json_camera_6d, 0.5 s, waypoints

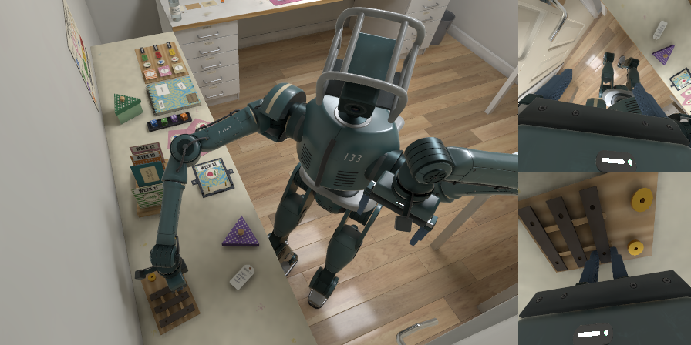R -263 357 1096, -2 62 78, -50 -69 53, 22. L 274 108 725, -2 61 79, -80 -49 36, 110. Base. Camera 1114, 2 -61 -79
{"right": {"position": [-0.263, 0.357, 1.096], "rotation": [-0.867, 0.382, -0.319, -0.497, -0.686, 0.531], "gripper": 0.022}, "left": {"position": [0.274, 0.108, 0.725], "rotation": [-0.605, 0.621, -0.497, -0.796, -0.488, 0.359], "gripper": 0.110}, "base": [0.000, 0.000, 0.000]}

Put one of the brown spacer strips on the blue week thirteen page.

{"right": {"position": [-0.259, 0.337, 1.085], "rotation": [-0.868, 0.382, -0.319, -0.497, -0.686, 0.531], "gripper": 0.000}, "left": {"position": [0.274, 0.108, 0.724], "rotation": [-0.605, 0.622, -0.497, -0.796, -0.488, 0.359], "gripper": 0.110}, "base": [0.000, 0.000, 0.000]}
